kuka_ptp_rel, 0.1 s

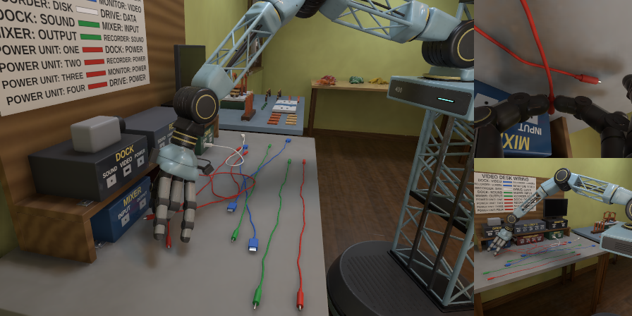R joints 3 70 29 71 -36 23 -80, 950 263 42, 34 27 -90, -41 90 11, 4, tips 0 -17 157, 30 101 172, 0 11 161, -30 103 174. Torso joints 582. Camera 847 884 421, -12 -93 -35, -99 12 2

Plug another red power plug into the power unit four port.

PTP_REL {A1 0.02, A2 -0.16, A3 -0.04, A4 0.21, A5 -0.01, A6 -0.11, A7 0.07}
GRIP(0.0)
SET_thumb({thumb_x 0.0, thumb_y -2.1, thumb_z 1.1})
SET_index({index_x 0.0, index_y -1.6, index_z 0.8})
SET_middle({middle_x 0.0, middle_y 3.0, middle_z 2.5})
